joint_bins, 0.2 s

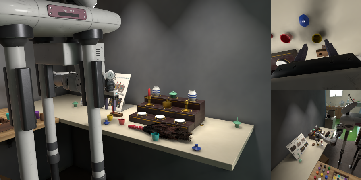R joints -93 87 91 121 93 90 149, 592 219 81, 0 0 -100, -4 100 0, 57. Torso joints 642. Base. Camera -444 -776 485, 78 59 -20, 60 -80 -2

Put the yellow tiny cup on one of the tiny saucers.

125 127 131 128 131 126 130 133 128 128 128 128
